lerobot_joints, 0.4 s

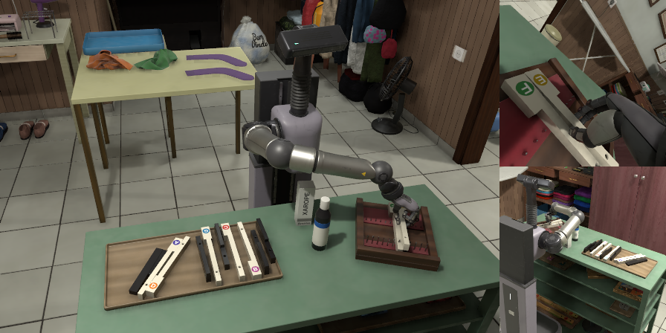R joints 110 4 76 82 -78 -44 11, 485 211 59, 6 0 -100, 41 91 2, 11, tips 13 27 104, 20 50 105, 5 50 105, -8 36 47. Torso joints 666. Base. Camera 1377 -507 945, -81 20 -55, 23 97 2
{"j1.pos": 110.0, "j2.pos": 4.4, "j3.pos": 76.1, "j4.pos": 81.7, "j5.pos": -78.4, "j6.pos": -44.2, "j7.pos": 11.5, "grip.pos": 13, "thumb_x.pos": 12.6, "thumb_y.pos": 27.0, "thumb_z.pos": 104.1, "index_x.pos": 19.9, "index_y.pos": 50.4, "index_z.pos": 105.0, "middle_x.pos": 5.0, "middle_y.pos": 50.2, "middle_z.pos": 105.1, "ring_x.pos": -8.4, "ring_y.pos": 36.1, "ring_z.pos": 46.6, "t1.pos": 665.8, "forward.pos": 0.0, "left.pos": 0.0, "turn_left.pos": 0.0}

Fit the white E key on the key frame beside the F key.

{"j1.pos": 112.8, "j2.pos": 7.1, "j3.pos": 78.9, "j4.pos": 81.3, "j5.pos": -75.5, "j6.pos": -48.6, "j7.pos": 10.0, "grip.pos": 21, "thumb_x.pos": 12.7, "thumb_y.pos": 23.7, "thumb_z.pos": 104.1, "index_x.pos": 20.0, "index_y.pos": 52.9, "index_z.pos": 105.0, "middle_x.pos": 4.9, "middle_y.pos": 52.7, "middle_z.pos": 105.1, "ring_x.pos": -8.4, "ring_y.pos": 36.1, "ring_z.pos": 46.5, "t1.pos": 665.3, "forward.pos": 0.0, "left.pos": 0.0, "turn_left.pos": 0.0}
